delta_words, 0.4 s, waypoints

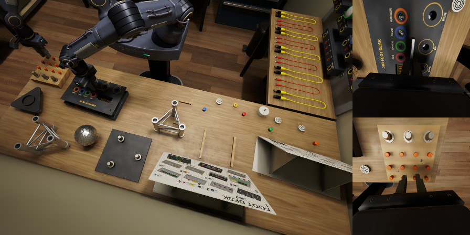R -712 745 699, 0 100 0, -99 1 16, 23. L -415 763 503, 0 100 0, 31 0 95, 8. Base. Camera 858, 3 92 40, 100 -3 0

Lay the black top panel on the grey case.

R right 0 tipaway 0 L down 2 near 1 ccw 1 close 8 B500500500
